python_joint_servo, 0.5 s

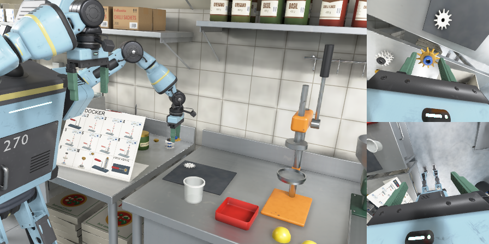R joints 136 12 -79 72 -63 115 -112, 429 -52 490, 0 0 -100, 0 -100 0, 110. L joints -24 142 -32 87 -7 41 143, 362 629 133, 0 1 -100, 11 -99 -1, 55. Torso joints 491. Base. Camera 1030 -730 684, -40 87 -29, 90 43 5
right.servo_j([2.378, 0.218, -1.373, 1.249, -1.105, 2.013, -1.946])
right.gripper.move(0.110)
left.servo_j([-0.426, 2.471, -0.567, 1.521, -0.130, 0.715, 2.501])
left.gripper.move(0.055)
torso.move(0.491)
base.move(0.000, 0.000, 0.000)

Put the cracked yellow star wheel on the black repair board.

right.servo_j([2.376, 0.218, -1.373, 1.249, -1.105, 2.012, -1.947])
left.servo_j([-0.546, 2.551, -0.330, 1.516, -0.229, 0.698, 2.750])
left.gripper.move(0.045)
